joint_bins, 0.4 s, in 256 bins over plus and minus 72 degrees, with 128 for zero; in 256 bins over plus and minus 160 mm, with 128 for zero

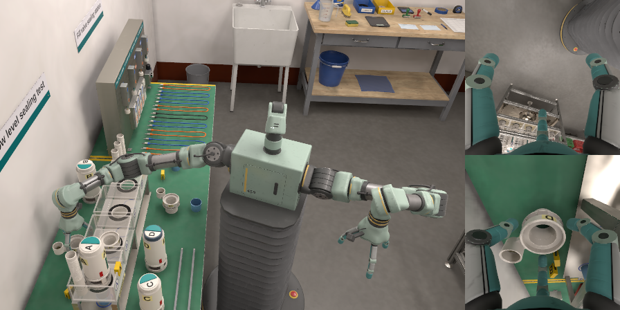R joints 40 70 -29 57 107 -106 -65, 420 -680 72, 8 2 -100, 23 97 4, 88, tips 0 -52 147, 45 26 146, -45 26 147. L joints 151 75 -114 118 -121 149 -120, 304 399 390, 0 0 -100, -26 -97 0, 142, tips 0 82 147, 71 -41 147, -71 -41 147. Torso joints 356. Base. Camera 1251 247 1447, -74 -24 -63, -35 94 5

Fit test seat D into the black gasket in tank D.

128 128 128 128 128 128 128 115 128 137 126 117 121 126 138 121 125 128 128 128 128 128 128 128 255 128 128 128 128 128 128 128 128 128 128 128 128 128
